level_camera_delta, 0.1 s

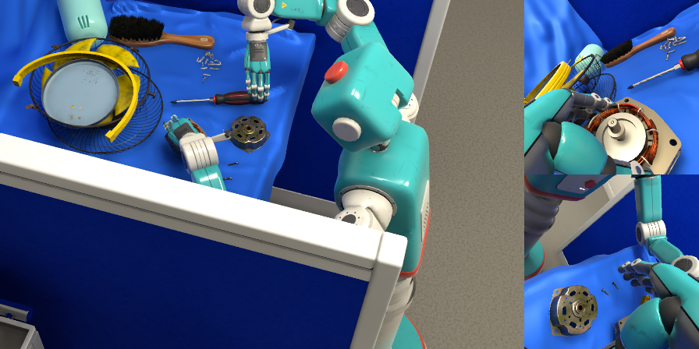R 59 1327 1189, 3 100 2, 6 1 -100, 63, tips 10 -18 75, 14 79 76, 2 80 77, -9 80 74, -19 77 60. L -86 1407 1108, 9 89 44, 59 31 -75, 60, tips 9 4 82, 14 -62 84, 2 -70 83, -9 -68 80, -19 -76 62. Camera 1457, 4 81 58, 100 -4 0

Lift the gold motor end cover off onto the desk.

R500500500t500499500m500500500l500500500 L500500500500500501484t502474502i500512500m500514500r501504501l500500500
